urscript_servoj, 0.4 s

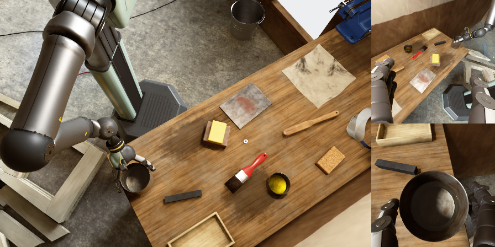R joints -37 99 -58 130 56 -55 -167, 230 -543 104, 44 -48 -76, -74 -68 -1, 123, tips 0 -70 147, 23 70 147, 0 70 148, -23 70 147. L joints 93 45 -69 88 -72 41 148, 569 79 509, -7 -81 -58, -100 6 4, 126, tips 0 76 145, 23 -74 147, 0 -74 147, -23 -74 147. Torso joints 929. Camera 461 -633 1106, -9 32 -94, 97 24 -1
servoj([-0.6463, 1.7217, -1.0166, 2.2669, 0.9785, -0.9572, -2.9205]) # right
rq_move(6) # right
set_thumb([0.000, -0.070, 0.147]) # right
set_index([0.023, 0.070, 0.147]) # right
set_middle([0.000, 0.070, 0.148]) # right
set_ring([-0.023, 0.070, 0.147]) # right
servoj([1.6281, 0.7802, -1.2003, 1.5329, -1.2535, 0.7099, 2.5797]) # left
rq_move(0) # left
set_thumb([0.000, 0.076, 0.145]) # left
set_index([0.023, -0.074, 0.147]) # left
set_middle([0.000, -0.074, 0.147]) # left
set_ring([-0.023, -0.074, 0.147]) # left
set_torso([0.929])

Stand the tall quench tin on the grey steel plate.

servoj([-0.6348, 1.6399, -0.9903, 2.2050, 0.9358, -0.9501, -2.9399]) # right
rq_move(18) # right
set_thumb([0.000, -0.068, 0.145]) # right
set_index([0.023, 0.067, 0.147]) # right
set_middle([0.000, 0.066, 0.147]) # right
set_ring([-0.023, 0.065, 0.147]) # right
servoj([1.6282, 0.7793, -1.2012, 1.5312, -1.2535, 0.7101, 2.5787]) # left
